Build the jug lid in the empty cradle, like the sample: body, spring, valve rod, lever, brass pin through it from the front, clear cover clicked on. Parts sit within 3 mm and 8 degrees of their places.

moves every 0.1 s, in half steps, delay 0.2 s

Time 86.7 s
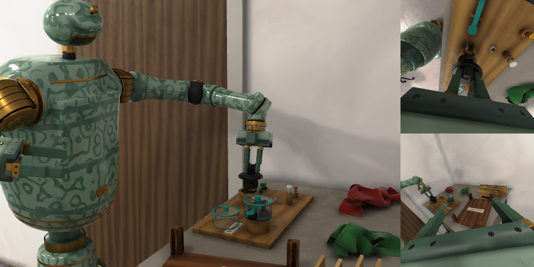C512 R434557457596520521521503402110e325575480 L542606595486595472589500454027e498547663

L498502501
L499500498
hold
hold
hold
L497500500500502500500
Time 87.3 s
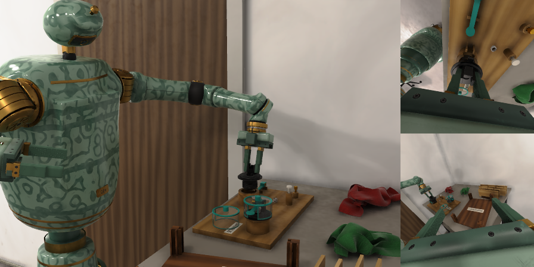C512 R434557457596520521521503402110e325575480 L542607596485595473586500449027e499548662

L496504498
L496506498501502502500
L496504498501502502500
L497504500
L497506500
L499508498
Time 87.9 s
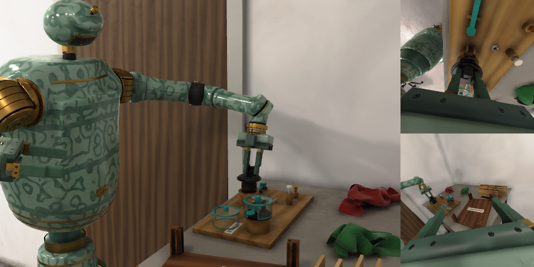C512 R434557457596520521521503402110e325575480 L542608596483595474585501448027e499548661

L500508500
L500508500
L500508500
hold
hold
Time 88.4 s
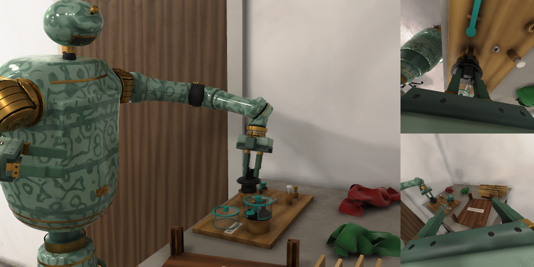C512 R434557457596520521521503402110e325575480 L541610595483595474585501448027e499549661

hold
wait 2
L500514503
L500526503
L500528500
L500520500502498499500
